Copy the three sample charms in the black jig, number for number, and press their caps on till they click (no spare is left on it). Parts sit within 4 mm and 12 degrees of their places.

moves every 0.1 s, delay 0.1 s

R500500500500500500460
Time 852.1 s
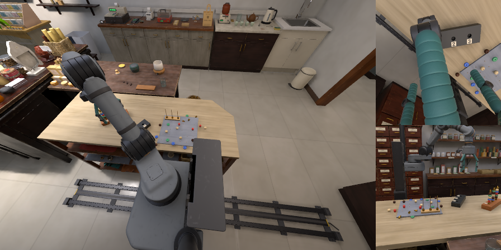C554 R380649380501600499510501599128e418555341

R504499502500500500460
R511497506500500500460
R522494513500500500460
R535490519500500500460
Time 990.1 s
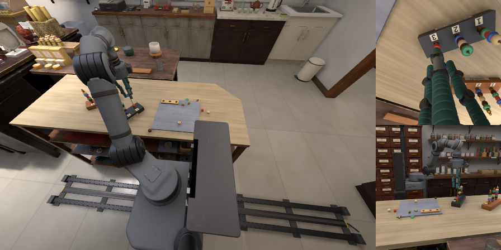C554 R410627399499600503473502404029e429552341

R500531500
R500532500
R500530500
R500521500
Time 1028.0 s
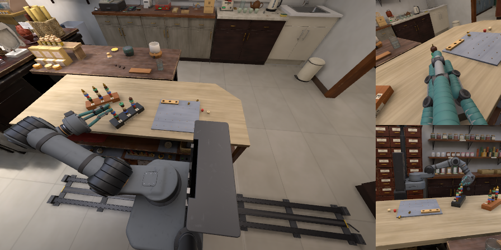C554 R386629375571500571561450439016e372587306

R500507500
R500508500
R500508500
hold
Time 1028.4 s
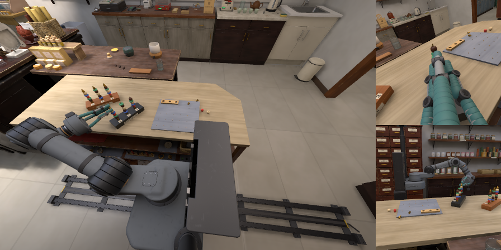C554 R386630376570499571561451438016e371588307

hold
R500503500
R500500500498501501511
R499499500
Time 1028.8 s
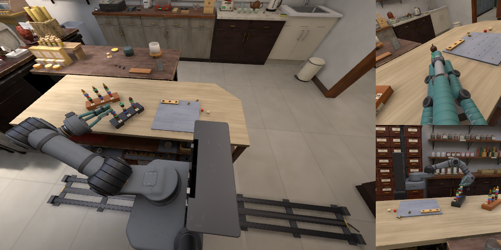C554 R386630376571499571561450438016e371588306

hold
hold
hold
R497498497
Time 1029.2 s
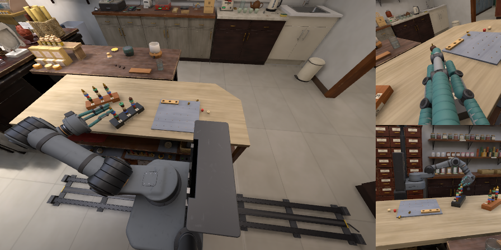C554 R386629375571500570561450438027e371587306

R493494493
R489486488500500501500
R491480487501501504515
R504482494504502511500
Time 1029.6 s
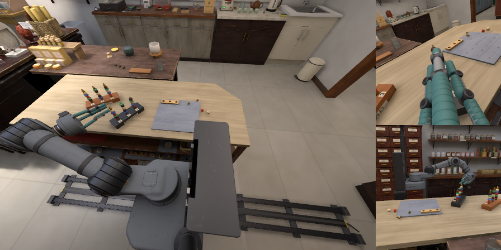C554 R383625372571501570562451438027e371586304

R521489503506503519500
R536498513508504527500
R545505518509505533500
R549508519509507534500
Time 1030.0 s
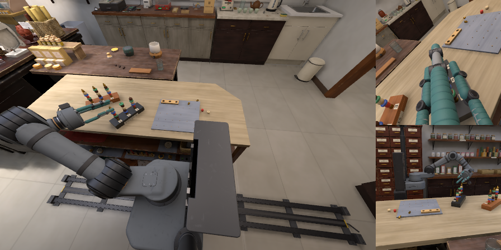C554 R394622374571518568570480432042e379572303

R548509518509508534500
R547510517508511534500
R547511517507514533500
R547512518507515532500
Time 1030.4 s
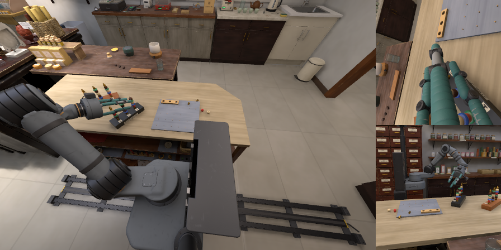C554 R415626382565544562558524423042e398556306

R547513519506516530500
R546513518505518529500
R546513518504520529500
R546513518503521528500
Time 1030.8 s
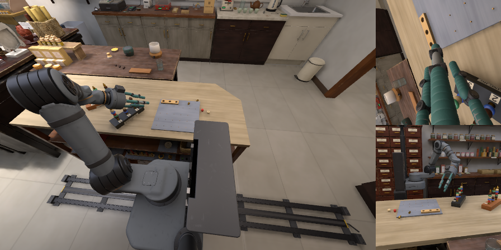C554 R436632390555566552519550416042e416548310

R547513518502522527500
R547512519502524525500
R547512519501525524500
R546513518499525523500
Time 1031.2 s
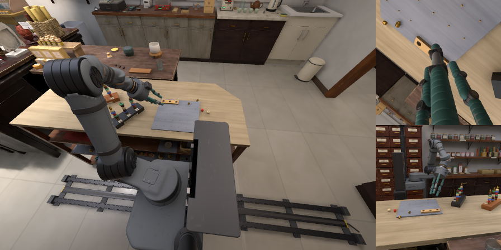C554 R456638397541583537468551420042e431545319

R547512517498526522500
R546513517497528521500
R546513517496528520500
R546513517494529518500
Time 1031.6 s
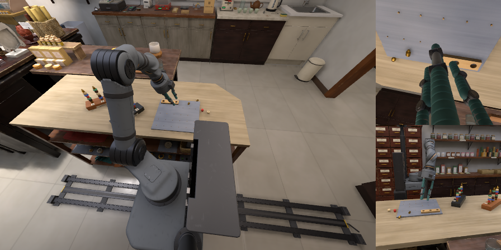C554 R477643405524595520424531443042e447547335

R545513517492529517500
R540514515493526514500
R534514512494522512500
R521511507497515508500
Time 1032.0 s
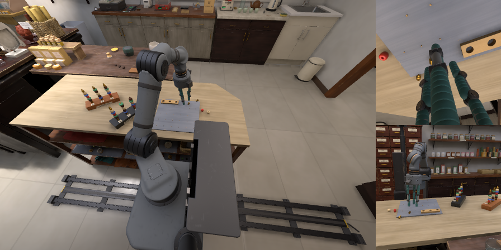C554 R495649412505600503403506478042e469557355

R511507504499507504500
R503503502500502501500
hold
hold
